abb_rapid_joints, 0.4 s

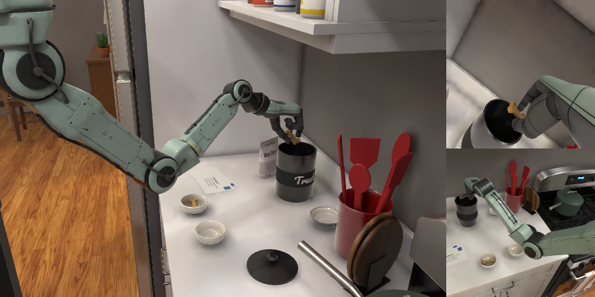R joints -32 35 87 -25 -68 24, 766 342 230, 37 3 -93, 92 8 37, 9, tips 19 37 148, 21 76 149, 8 54 76, -14 52 68. Torso joints 757. Camera 283 -801 707, 20 90 -39, 98 -21 0
MoveAbsJ [-31.9,35.4,86.9,-24.7,-68.2,24.4], vmax, fine, tool0;
g_MoveTo 8.5;
Set_thumb [19.1,37.3,148.4];
Set_index [20.9,76.0,149.5];
Set_middle [8.4,53.8,75.6];
Set_ring [-13.5,52.2,67.5];
Set_torso [756.6];

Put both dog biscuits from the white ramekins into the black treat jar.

MoveAbsJ [-31.4,41.8,75.6,-22.9,-65.3,24.4], vmax, fine, tool0;
g_MoveTo 0.0;
Set_thumb [21.5,55.2,143.4];
Set_index [23.6,58.6,143.8];
Set_middle [8.4,54.3,76.1];
Set_ring [-13.5,52.2,67.6];
